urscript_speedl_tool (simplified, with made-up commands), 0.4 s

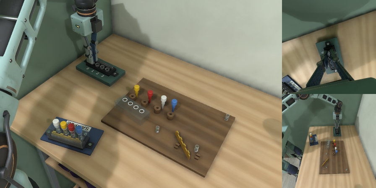R -165 620 843, 0 100 1, 58 -1 81, 9. Base. Camera 676, 2 69 72, 100 -3 0

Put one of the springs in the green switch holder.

speedl(in_tool([-0.004, -0.008, -0.006, 0.00, 0.00, 0.00]), a=5)
rq_move(255)
set_base([0.000, 0.000, 0.000])
